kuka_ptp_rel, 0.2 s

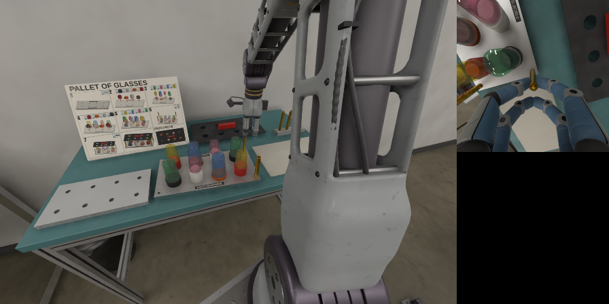R joints 26 18 111 0 52 8, 737 -210 106, 1 0 -100, 83 -55 1, 6, tips 18 -10 146, 18 12 146, -18 5 145, -18 -4 145. Torso joints 369. Base. Camera 299 147 467, 66 -39 -63, -51 -86 0

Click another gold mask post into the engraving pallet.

PTP_REL {A1 -0.02, A2 -0.55, A3 -0.22, A4 0.00, A5 0.74, A6 0.02}
GRIP(0.0)
SET_thumb({thumb_x 0.0, thumb_y 0.9, thumb_z -1.0})
SET_index({index_x 0.0, index_y 0.7, index_z 1.5})
